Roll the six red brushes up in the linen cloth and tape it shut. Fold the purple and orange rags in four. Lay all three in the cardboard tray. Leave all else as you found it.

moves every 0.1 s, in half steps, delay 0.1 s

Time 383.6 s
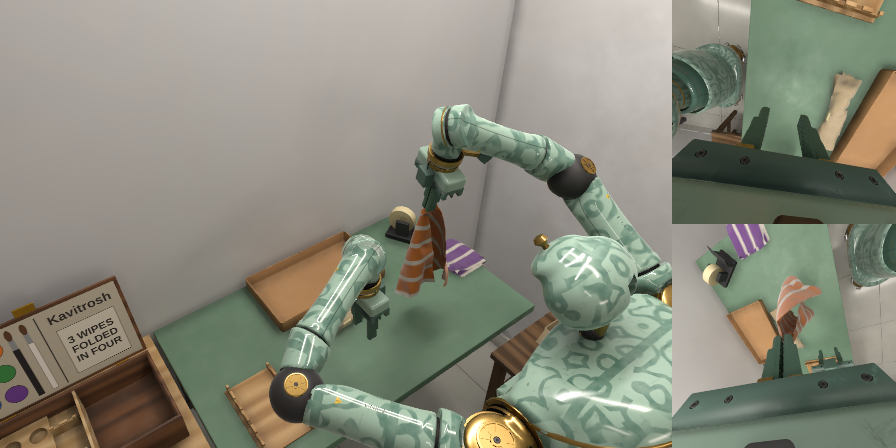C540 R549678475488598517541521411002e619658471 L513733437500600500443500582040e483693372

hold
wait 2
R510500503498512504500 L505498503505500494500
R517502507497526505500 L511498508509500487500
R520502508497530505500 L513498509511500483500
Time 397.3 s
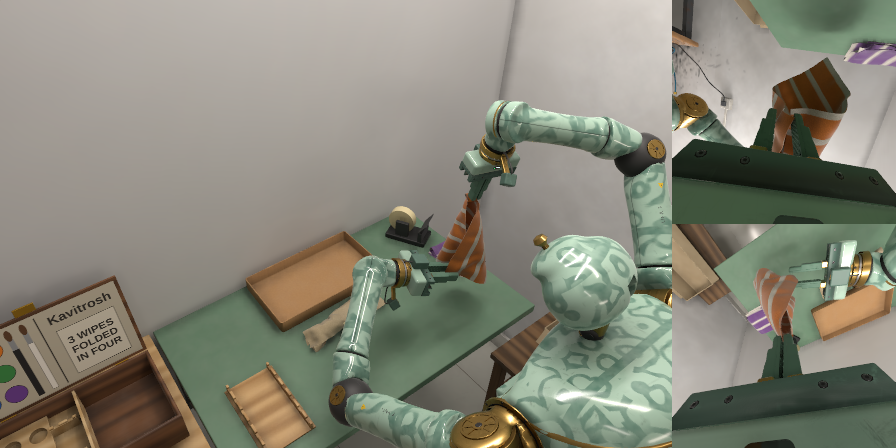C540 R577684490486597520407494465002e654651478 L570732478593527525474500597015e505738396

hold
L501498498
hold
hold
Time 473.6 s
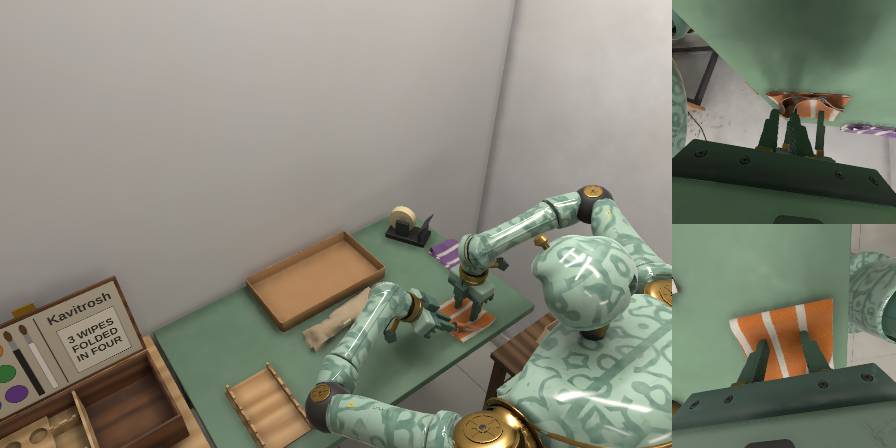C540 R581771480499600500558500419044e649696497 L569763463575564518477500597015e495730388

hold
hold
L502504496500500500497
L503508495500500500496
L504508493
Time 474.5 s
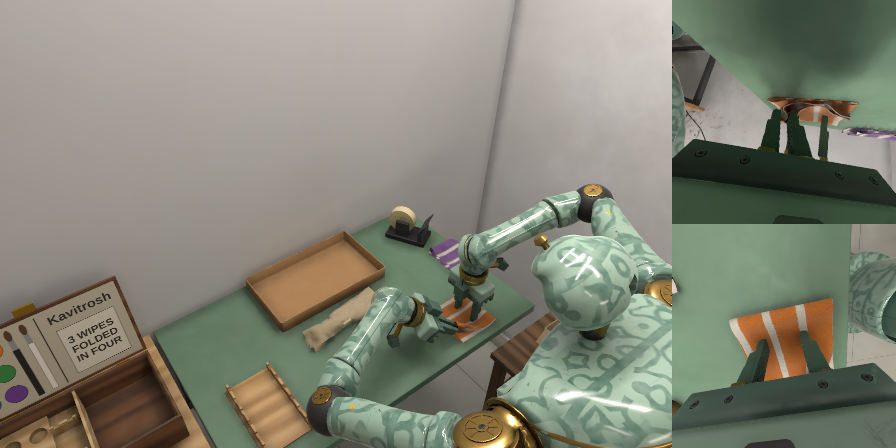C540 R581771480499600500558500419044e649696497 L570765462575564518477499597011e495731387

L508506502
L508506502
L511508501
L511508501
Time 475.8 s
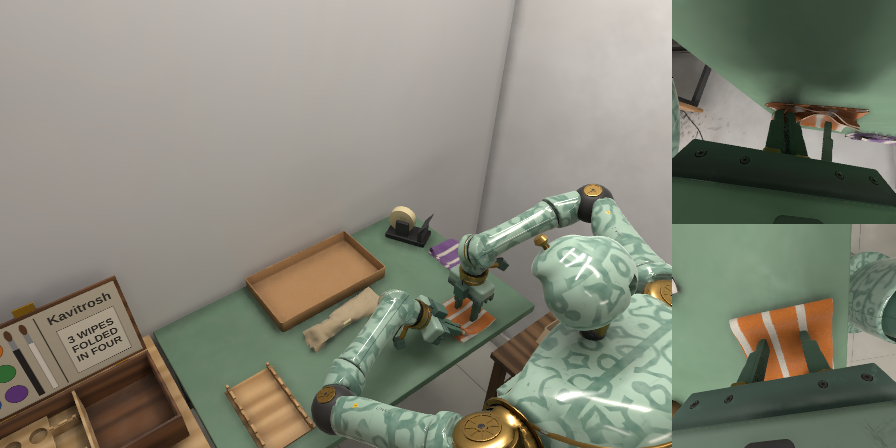C540 R581771480499600500558500419044e649696497 L574768462575564518477500597005e497733389

hold
L500500500
hold
hold
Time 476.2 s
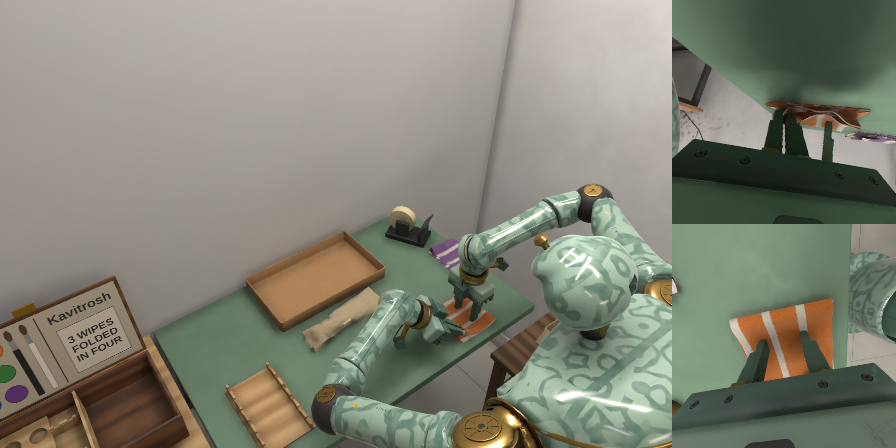C540 R581771480499600500558500419044e649696497 L574768462575564518477500597002e497733389

hold
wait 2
L503500495499492502500
L506500489499486502500
L504498488499484502500
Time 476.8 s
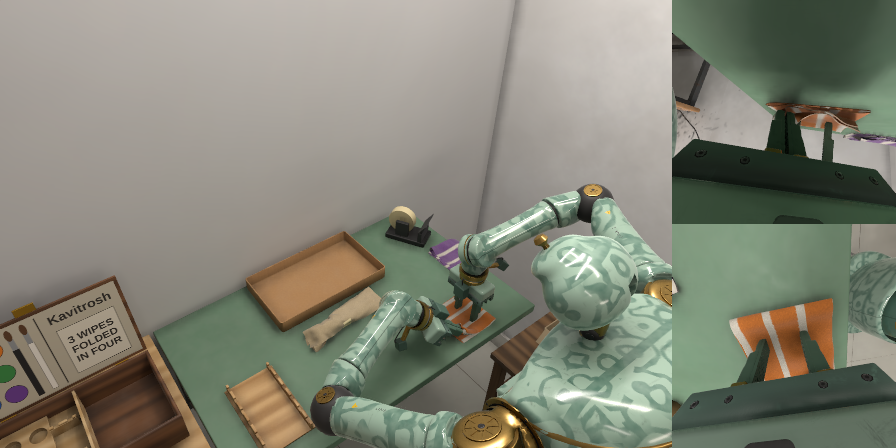C540 R581771480499600500558500419044e649696497 L574768461573565522472500596002e496733387

L504498488499484502500
L506498488499484502500
L506498488499484502500
L506498488499484502500
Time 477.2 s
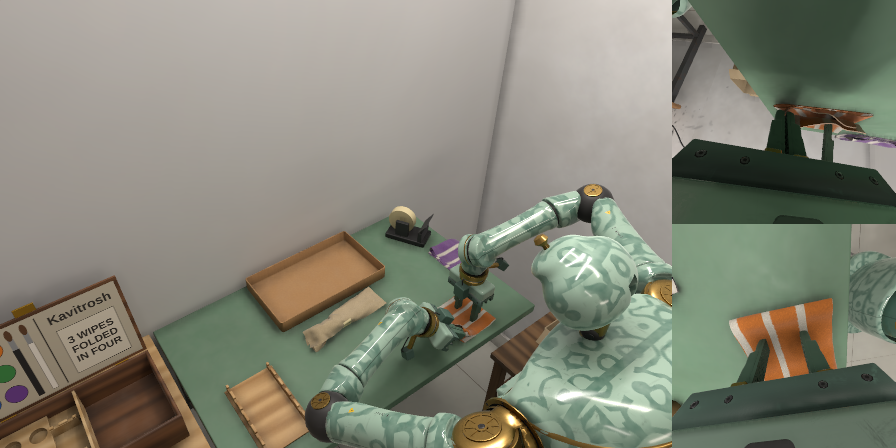C540 R581771480499600500558500419044e649696497 L575768459569566530460500592002e494732384

L506498489499486502500
L504498493499492502500
hold
hold
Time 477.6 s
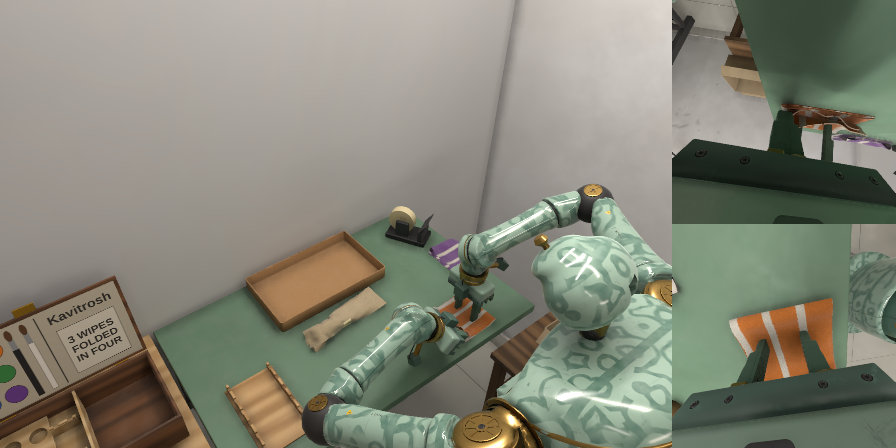C540 R581771480499600500558500419044e649696497 L576767457566567534454500589000e493731383

L500500500
R500500500
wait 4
L494494495
L485492490
L481490488
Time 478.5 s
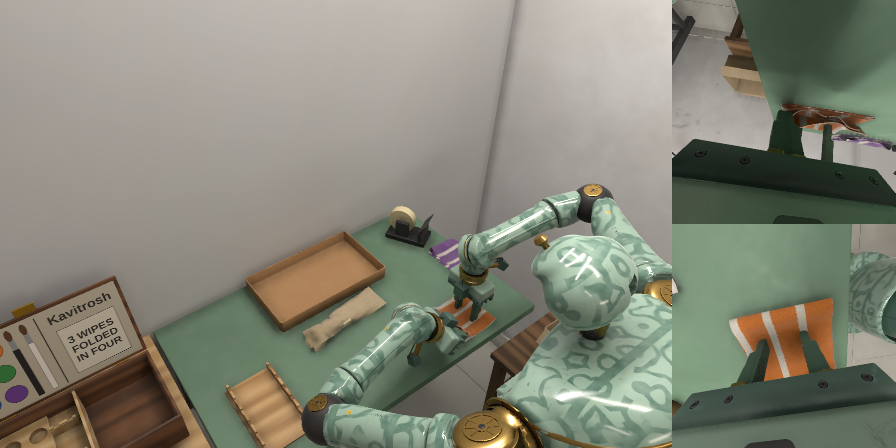C540 R581771480499600500558500419044e649696497 L575767457566567534454500589000e492731381

L483490489
L481490490498498504500
L477488492496496507500
L470482498491494513500
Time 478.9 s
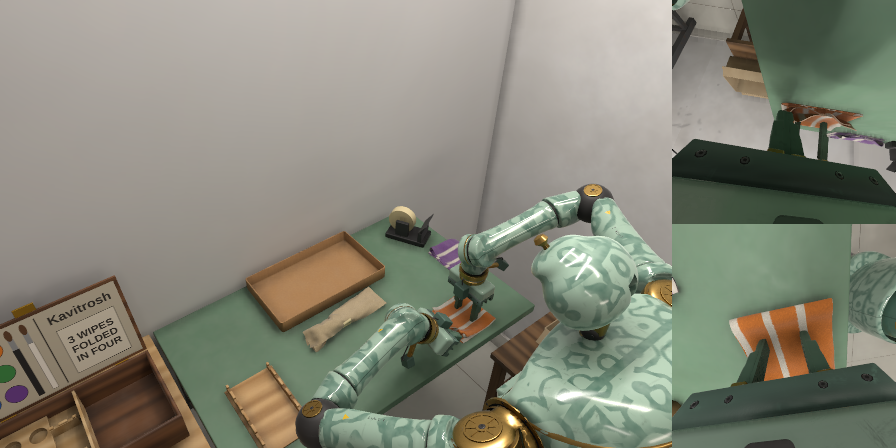C540 R581771480499600500558500419044e649696497 L570765455564568534453500588000e490728378

L462476503487490520500
L459474506485490524500
L460474504485490524500
L460474504485488524500
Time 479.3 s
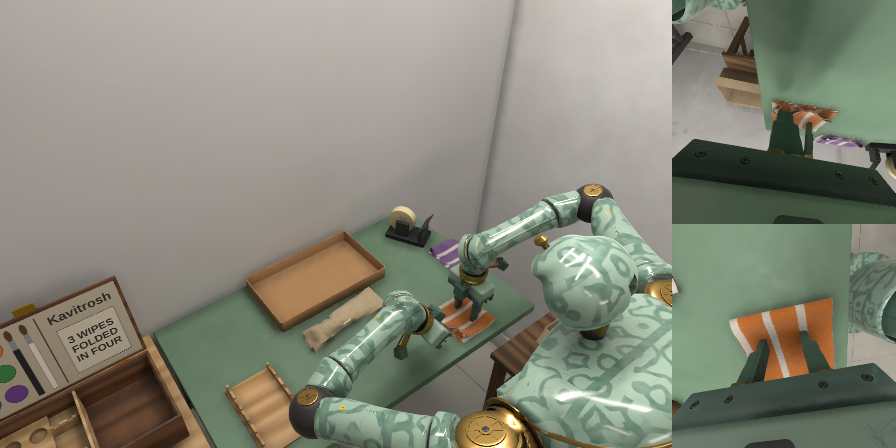C540 R581771480499600500558500419044e649696497 L562760455551580531447500585000e488716382

L461476505486490522500
L476484503490494515500
hold
hold
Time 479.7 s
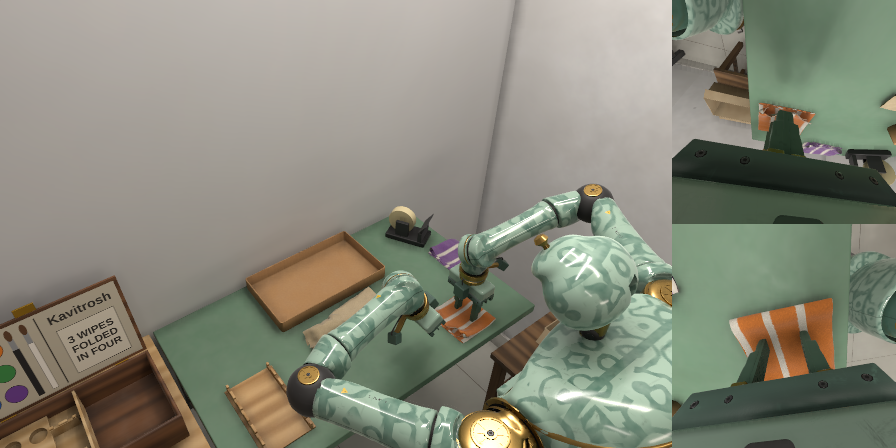C540 R581771480499600500558500419044e649696497 L555756456538588527442500581000e488709385

hold
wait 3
L503502499
hold
hold
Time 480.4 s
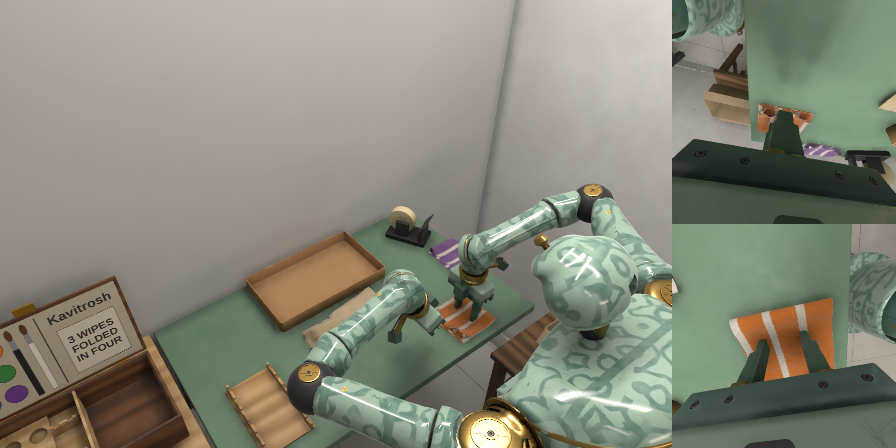C540 R581771480499600500558500419044e649696497 L556756456538588527442500581000e488709385

hold
R511500506 L486494488498500504510
R520500513 L473490479496500507507
R526500516 L468488474494500508500
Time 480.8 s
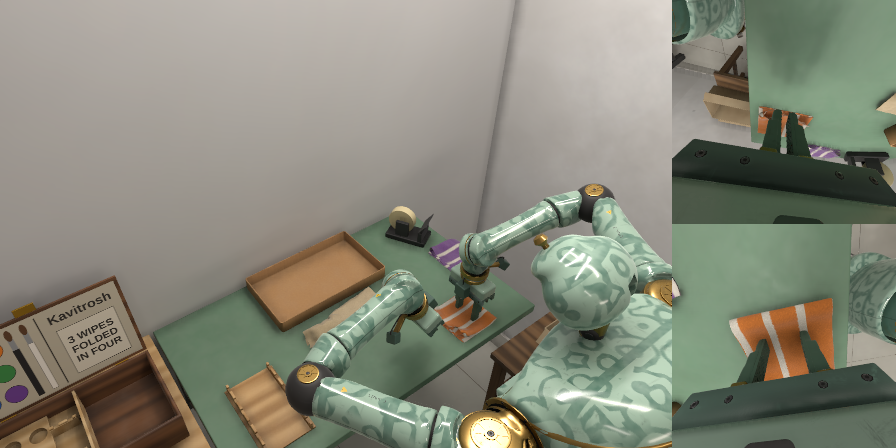C540 R583771482499600500558500419044e651696497 L553755454536590526442500581006e487707383

R527500518 L467488476493500510503
R525500517 L467488476493500510500
R523500517 L468488474494500508500
R525500517 L468490474494500508500
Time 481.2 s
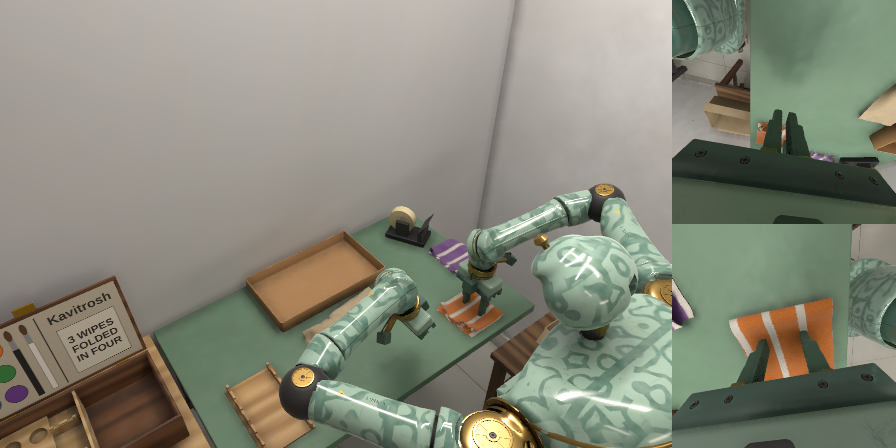C540 R588771486499600500558500419044e657696497 L545753448530593521442500581008e485703378

R526500516 L467490476493500510505
R526502516 L470490475493500510500
R525500517 L468488474493500510500
R523500517 L468488474493500510500
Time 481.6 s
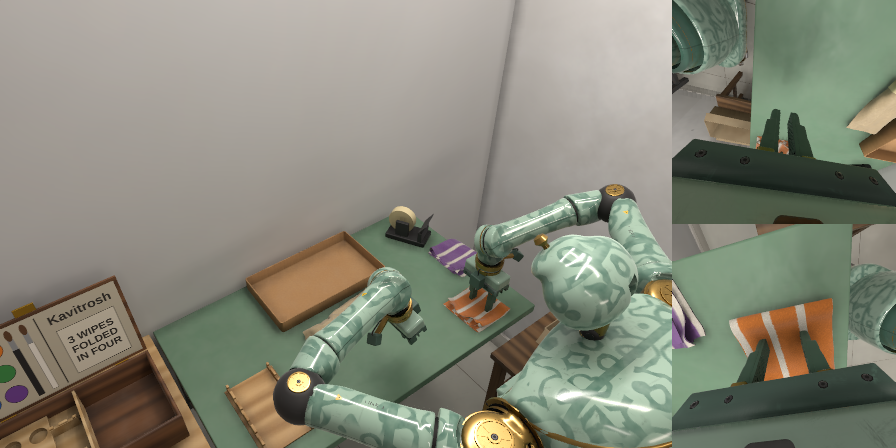C540 R593771489499600500558500419044e663697497 L538751443523596517442500581013e484699374

R523502517 L468488474494500508505
R526502516 L468490474494500508500
R526500516 L467490476494500511500
R525500517 L469488477493502510500
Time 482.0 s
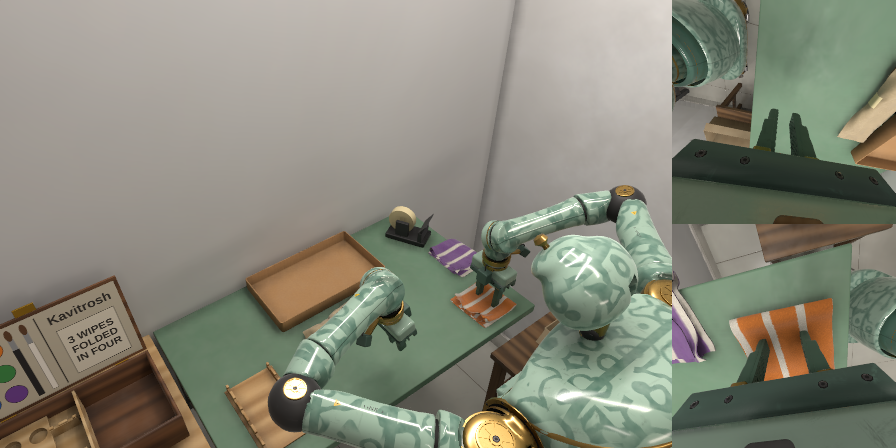C540 R599771493499600500558500419044e669697497 L531748438517598513442500581018e482696369

R523502517 L469488477494500508505
R526502516 L468490474494500508500
R526500516500498500500 L468490474493500510500
R525502517 L468488474493500510500
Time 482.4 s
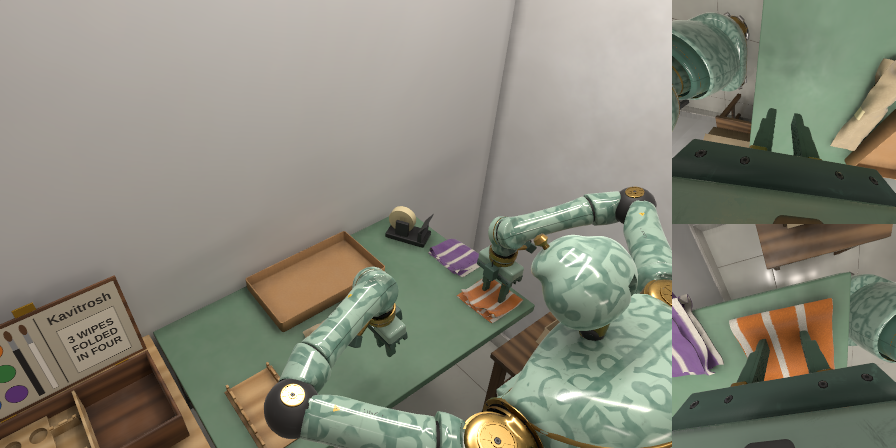C540 R604771497499600499559500419044e675698496 L524746432511599508442500581023e482693365

R523502517 L470488475493500510505
R526502516 L468490474493500510500
R526502516 L467490476494500508500
R525502517 L467488476494500508500
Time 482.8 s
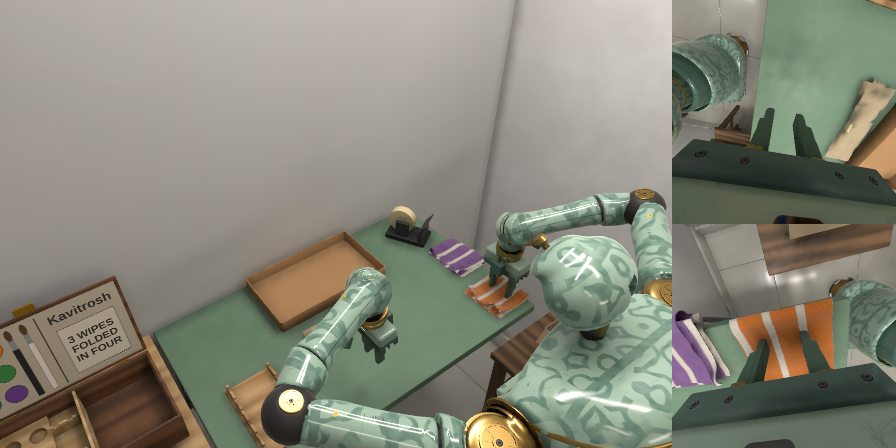C540 R609771500499600499559500419044e680699494 L517744427504600503442500581028e481691360

R523502517 L471488478495500509500
R515502510 L482494486496500507500
L494498495498500504503
hold
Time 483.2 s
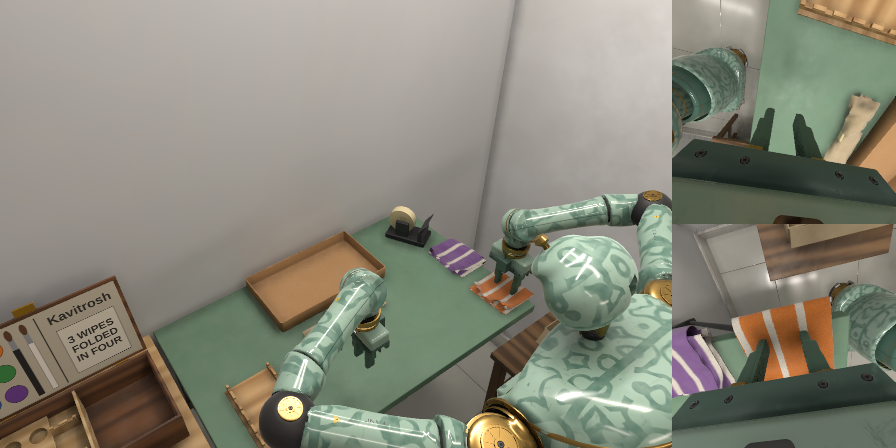C540 R612771503499600499559500419044e682699493 L512742424500600500442500581030e481689358

hold
hold
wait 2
R500490500499502502500 L486496488
R501480498498504504500 L472494476
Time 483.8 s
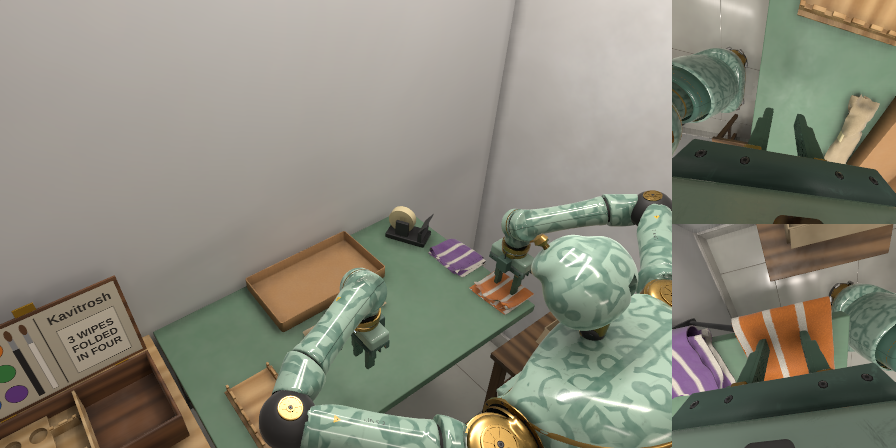C540 R612771503499600499558500419044e683699493 L511742423500600500442500581031e481689356

R501472498497504505500 L468492470
R503472499497502505503 L468492470
R504474502495504504500 L469492473
R504476502495506504500 L472494476
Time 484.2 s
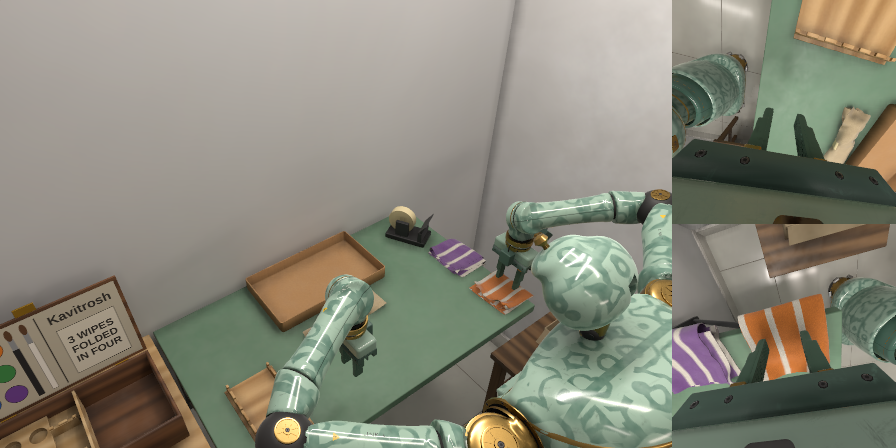C540 R613765503495600497556500417047e686697492 L504741417500600501442500581031e481691348

R507482504492512507500 L480496483
R511490506486520509500 L489496490
R511496508482524509500 L496496495
R511498508482526509500 L497498496
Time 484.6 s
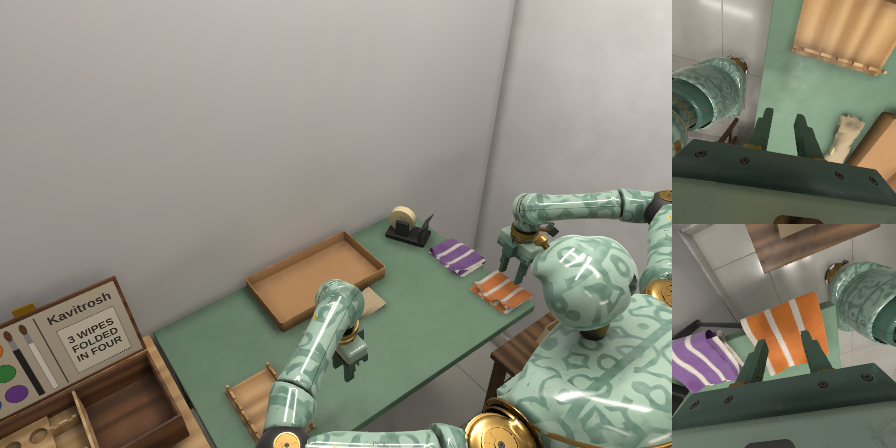C540 R615763504489599489545495411047e690698490 L501740414500600500442500581031e481691344

R511496508482528509503
R514496507482528509500
R516498508482526509500
R515498510482526509500
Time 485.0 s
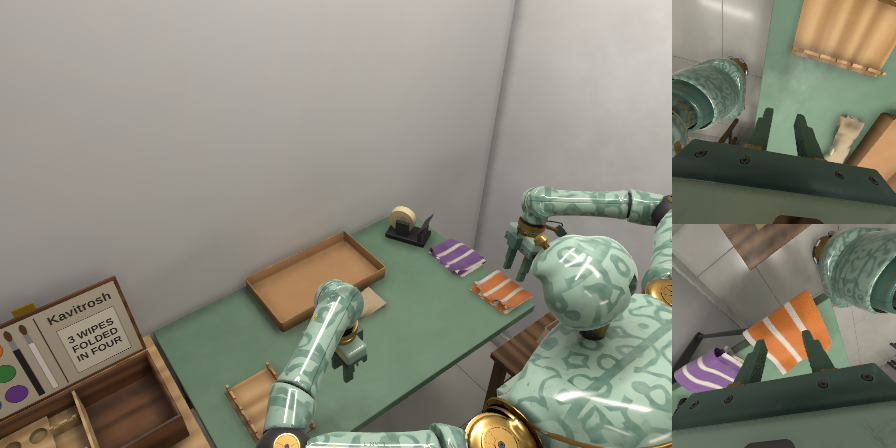C540 R618762506479595479526484405050e694699488 L501740414500600500442500581031e481691344

R513498509481528510500
R514498507481528510500
R514498507480528508503
R514500507480528508500e514500491
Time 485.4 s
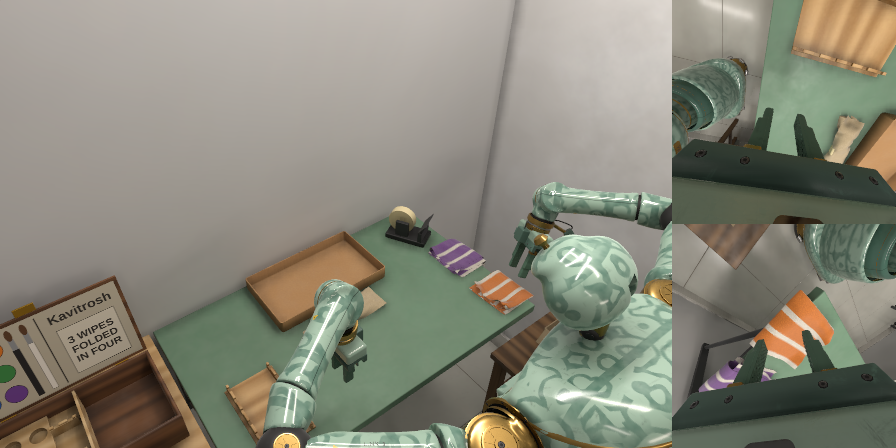C540 R621762508467590471507471404053e699701486 L501740414500600500442500581031e481691344

R512502506482526509500
R511500508484526510500
R511504506482526509500
R509506505478526507500
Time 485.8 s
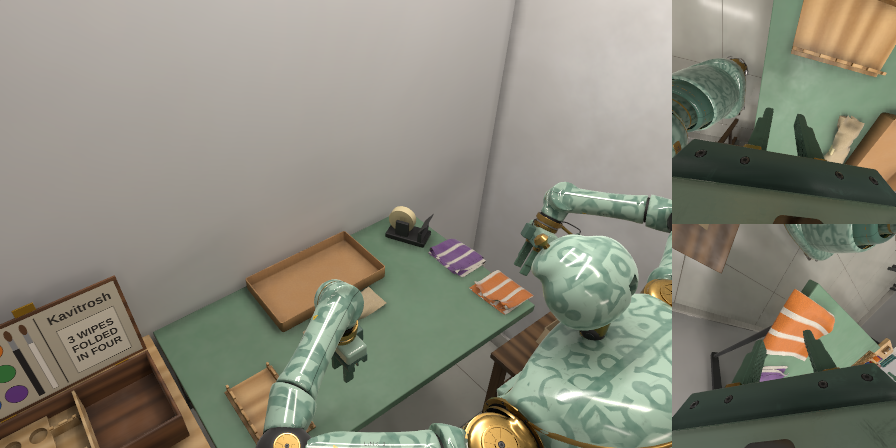C540 R623763510456583467490458410053e702702483 L501740414500600500442500581031e481691344

R507508504475524505503
R505508503473520504500
R504510502472518501500
R504512502472520501500
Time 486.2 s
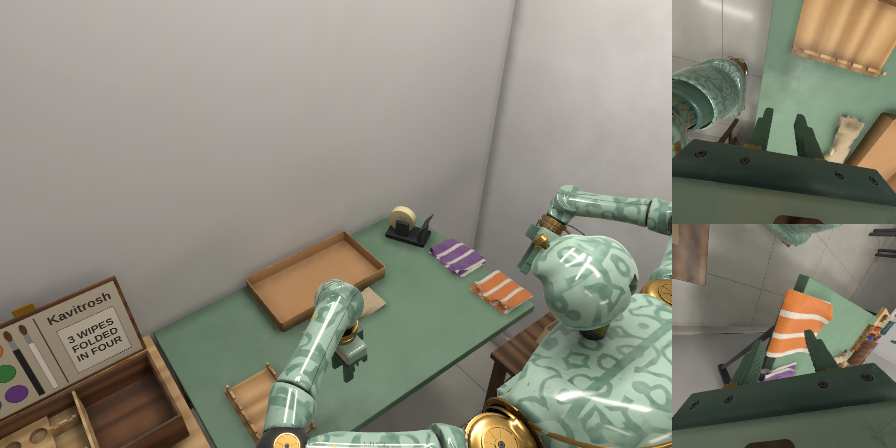C540 R624765510448575459477441422056e702704483 L501740414500600500442500581031e481691344

R503514499474520502500
R501516498474518502500e498538499
R500514500474518502500e501560494
R503516499472518501500e505564487
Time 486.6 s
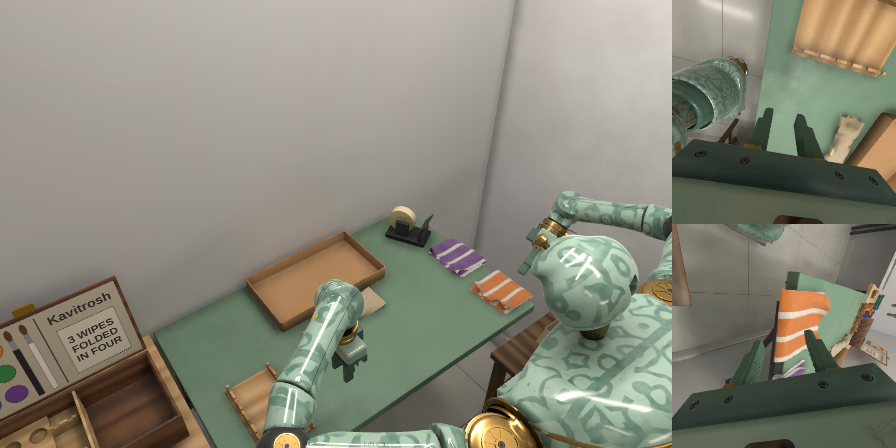C540 R624768511440565453468427440056e701711483 L501740414500600500442500581031e481691344

R503516499472518501500e500564487
R501516498471520503503e499566484
R500516500473520504500e499562481
R502516501474518502500e494560481
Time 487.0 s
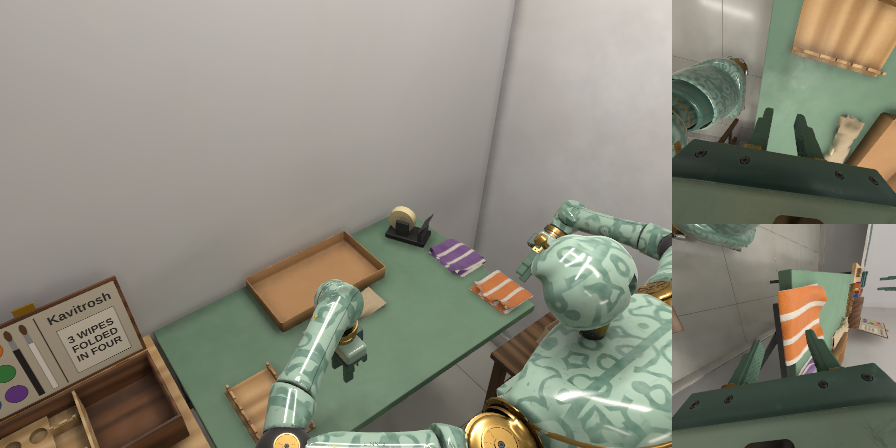C540 R625772510432554450462416462059e701725480 L501740414500600500442500581031e481691344

R503510499481512501500e496538487
R501504498493506501500
hold
hold
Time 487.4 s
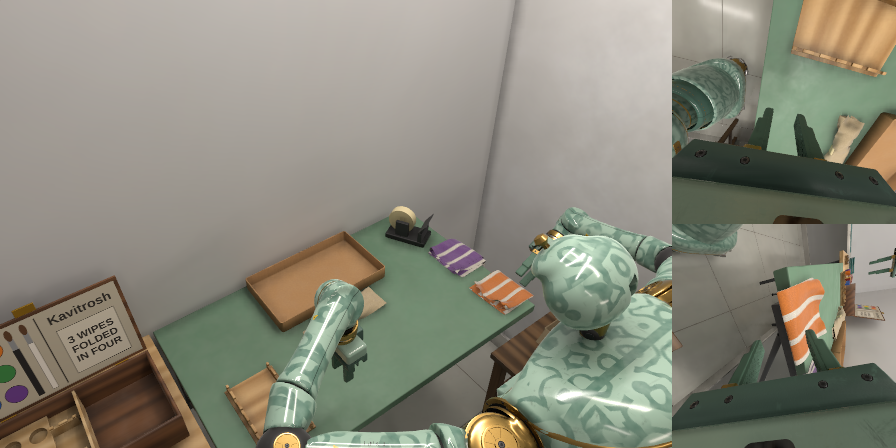C540 R625774510429549450460413471059e701730478 L501740414500600500442500581031e481691344

R489498492
R479496484
R476496481
R475498483
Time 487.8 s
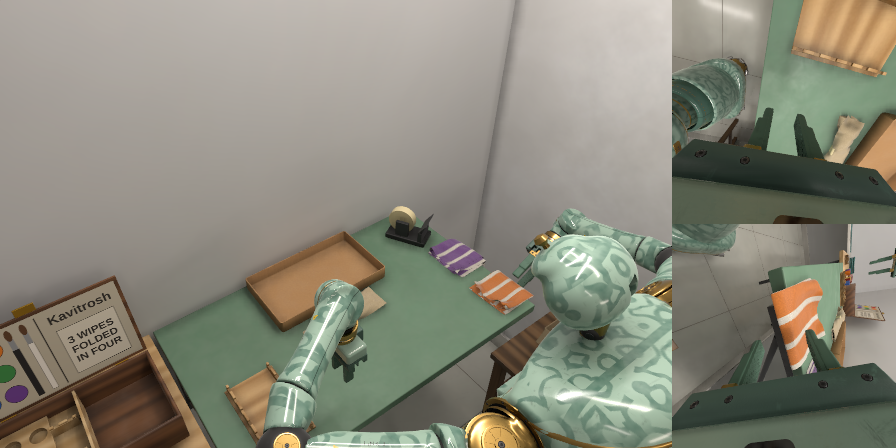C540 R621773508429550450460413471059e701730478 L501740414500600500442500581031e481691344

R475498483
R476496481
R478496482
R482496486500500500475
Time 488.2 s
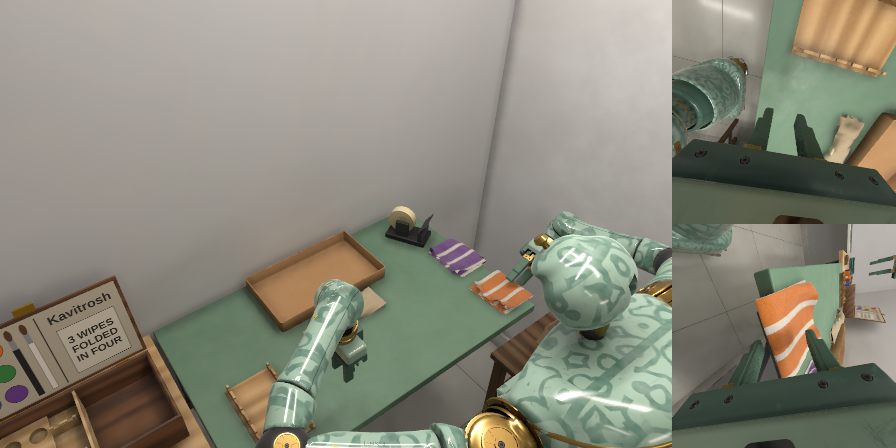C540 R616773504429550450460413471059e701731478 L501740414500600500442500581031e481691344

R492496494
R502494501500500500475
R507492504
R506488501499500502495
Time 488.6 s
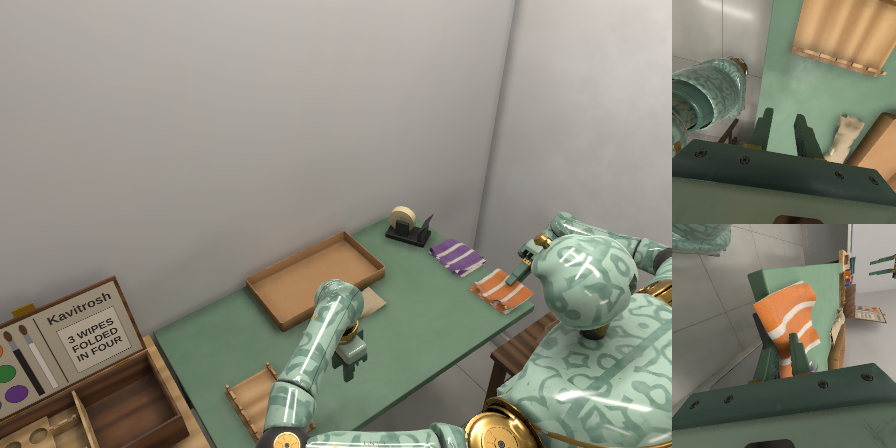C540 R616772504429550450460413471016e701730478 L501740414500600500442500581031e481691344

hold
R502498501500500500500
hold
R500498500500500500497
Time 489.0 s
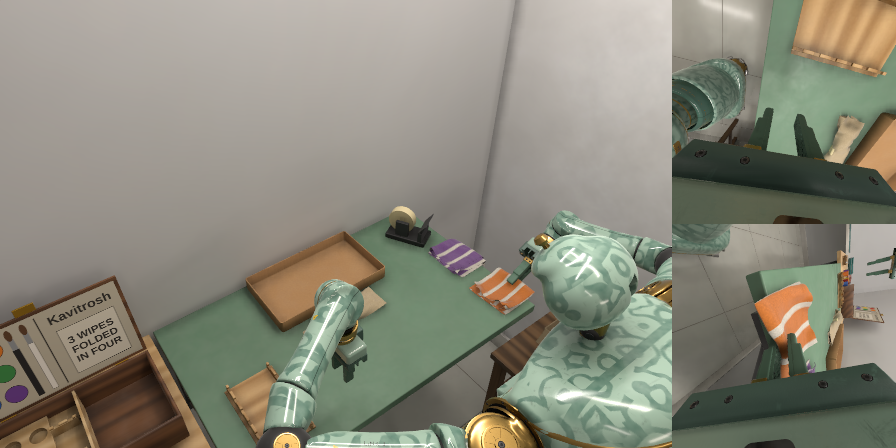C540 R616771504429549450460413471011e701730478 L501740414500600500442500581031e481691344

hold
R503498499500500500497
hold
hold
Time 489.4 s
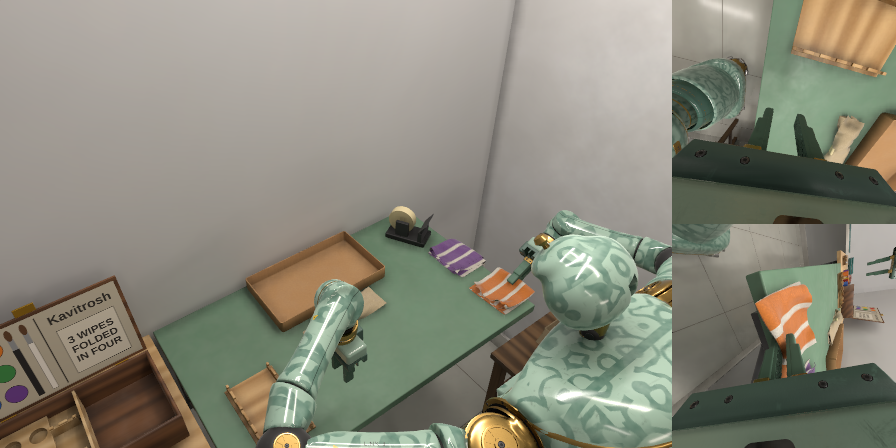C540 R616771504429549450460413471008e701730478 L501740414500600500442500581031e481691344

hold
R500500500
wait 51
R497488496501500498500
R494474495505500496500
R491468495505500494500
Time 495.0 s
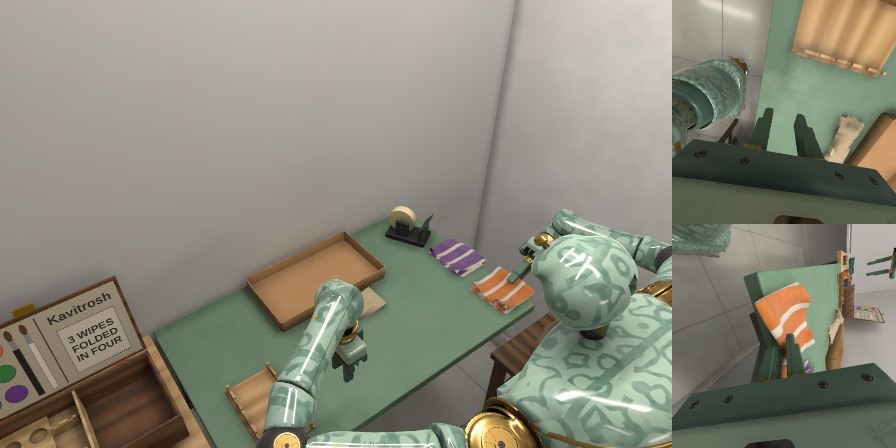C540 R615769504430551450458414470008e702728478 L501740414500600500442500581031e481691344

R489468494503500495500
R489470492503500495500
R488468494505500496500
R484464492505500496500
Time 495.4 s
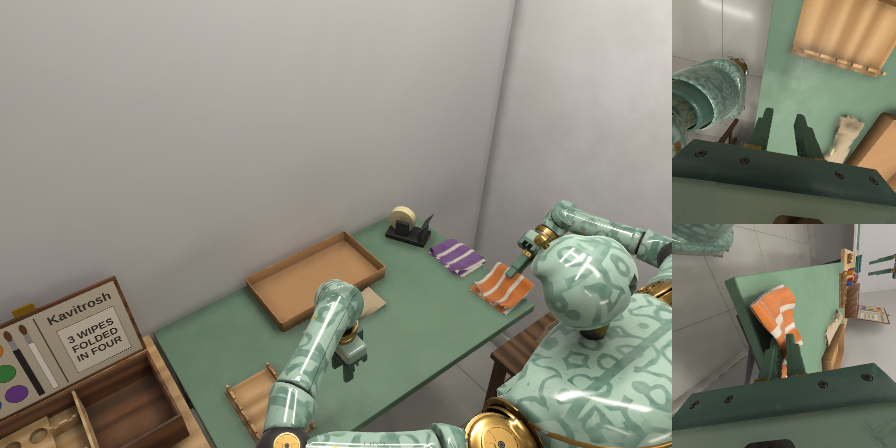C540 R613762503432556452455417468008e702726479 L501740414500600500442500581031e481691344

R481460493502500496500
R480460492502500496500
R478462491503498495500
R478460491505498496500
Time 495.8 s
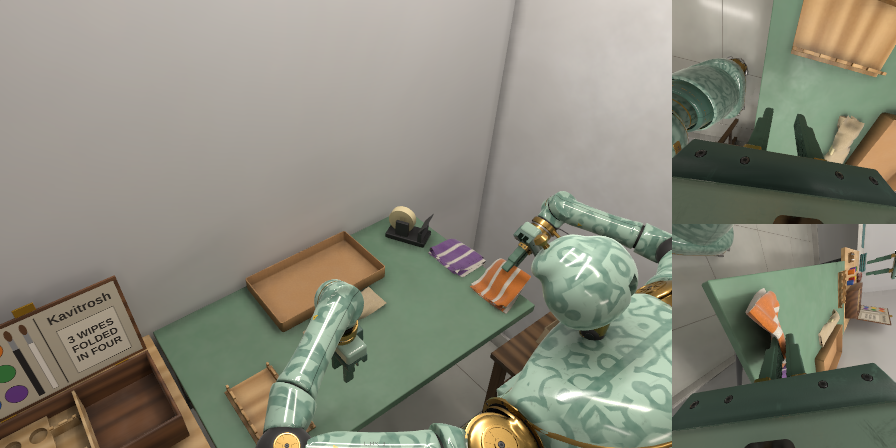C540 R608754501435559453452419466007e700724481 L501740414500600500442500581031e481691344

R478460491505500496500
R478464491503500495500
R473466491502500496500
R463468492502502496500
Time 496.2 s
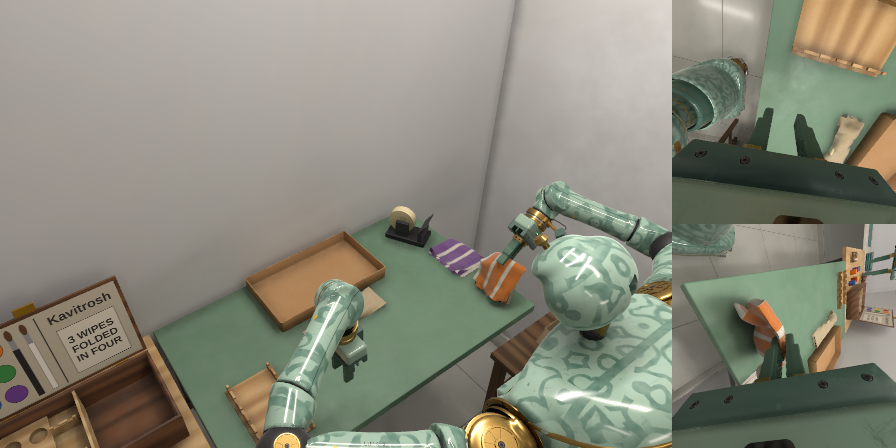C540 R603746499437563455449422463007e697722484 L501740414500600500442500581031e481691344

R453470491
R445474489503502499500
R440480489
R438480490500504500500
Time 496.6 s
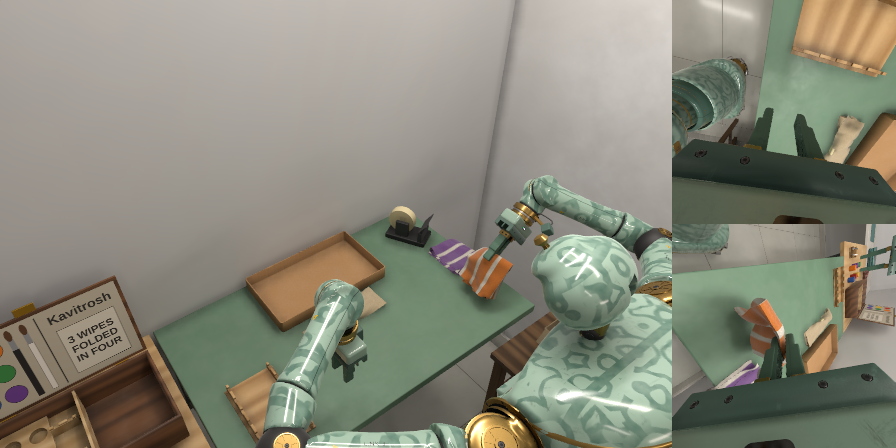C540 R591740497437564456447424463007e687723489 L501740414500600500442500581031e481691344

R437482492500504500500
R438482490500504500500
R436480489
R436480489503504499500
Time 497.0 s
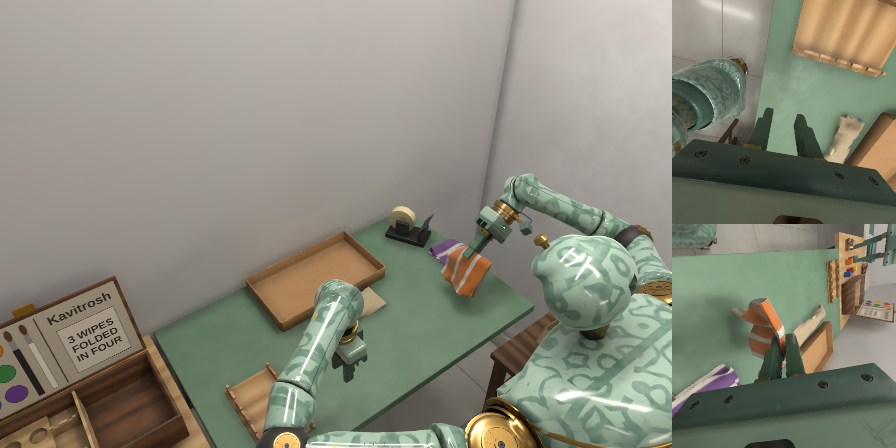C540 R577737495436565458446424465007e675724493 L501740414500600500442500581031e481691344

R438480490
R437482492500504500500
R437482492500504500500
R436482489
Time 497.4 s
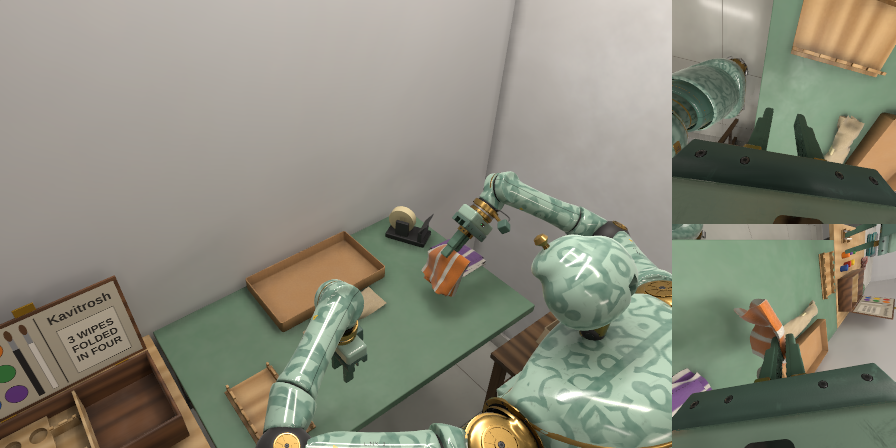C540 R562733493436566460444424466007e662722495 L501740414500600500442500581031e481691344

R436480489502504501500
R438482490503504499500
R441482492
R463488494500502500500
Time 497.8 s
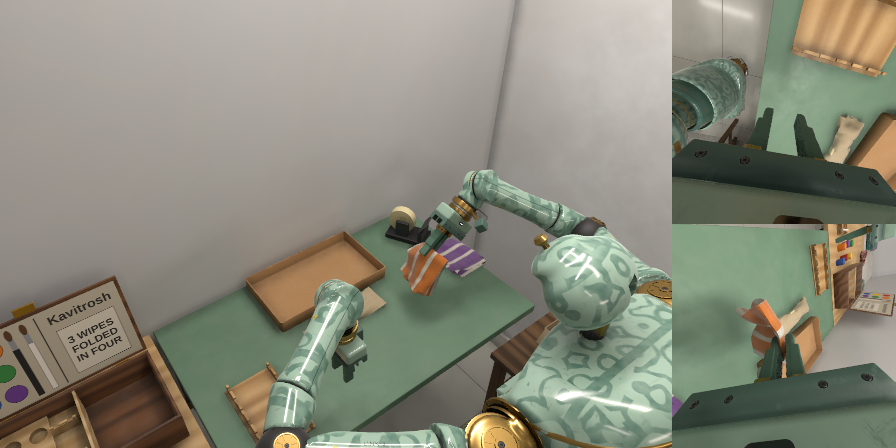C540 R549729491436566461443425466007e649719495 L501740414500600500442500581031e481691344

hold
hold
hold
hold
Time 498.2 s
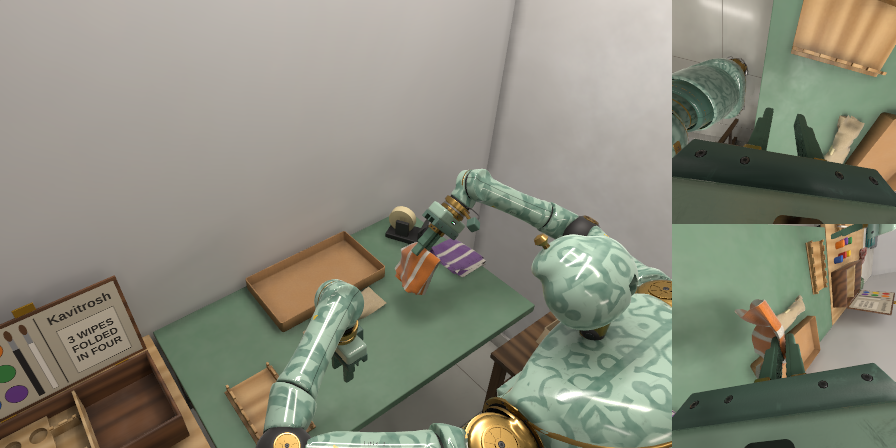C540 R547729491436566462443425466007e648718495 L501740414500600500442500581031e481691344

hold
hold
B502500500
B504500501
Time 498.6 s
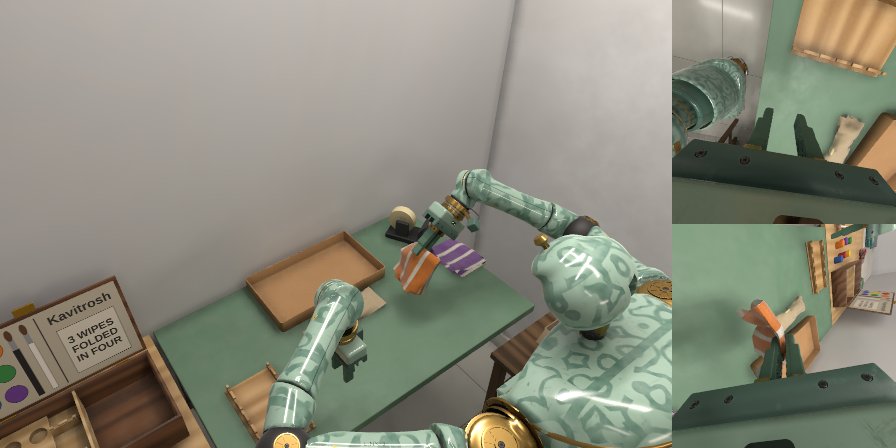C540 R547729491436566462443425466007e647719496 L501740414500600500442500581031e481691344

B506501502
B507501502
B509501502
B512501503
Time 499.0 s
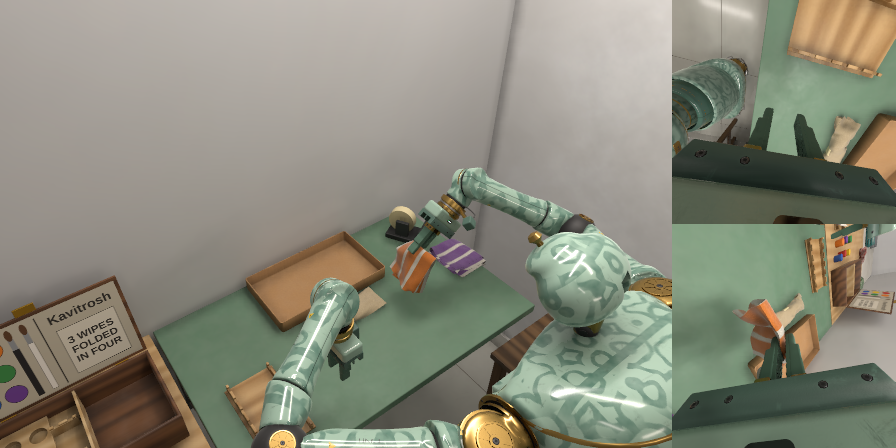C540 R544729493436566461443425466007e644719498 L498740416500600500441500581031e479691346

B513502504
B515502504
B516502504
B517502505
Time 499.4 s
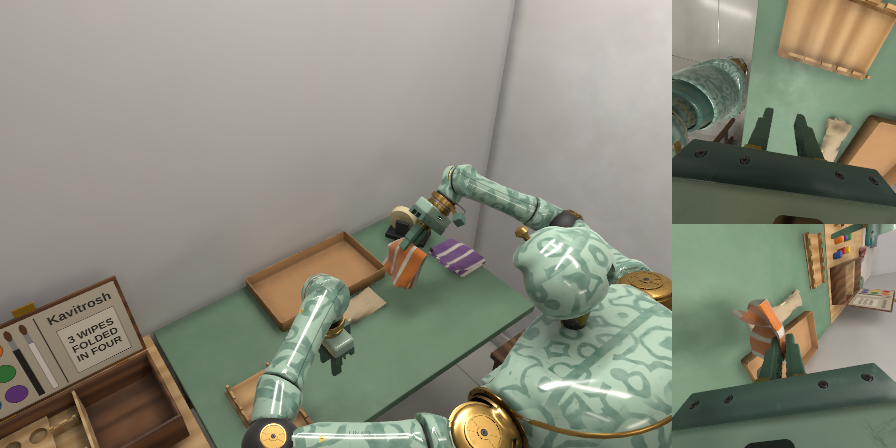C540 R538729497436566461444425465007e639718503 L493740419500600500440500580031e474691349

B519502505
B520503506
B521503506
B522502506
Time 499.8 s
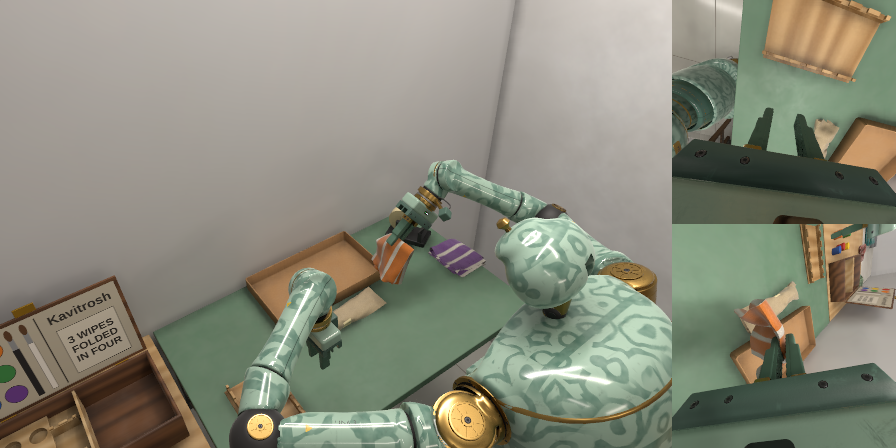C540 R530729502437566460444425464007e630719510 L486740423500600500439500579031e469691353

B522502506
B522503506
B523503506
B523503506
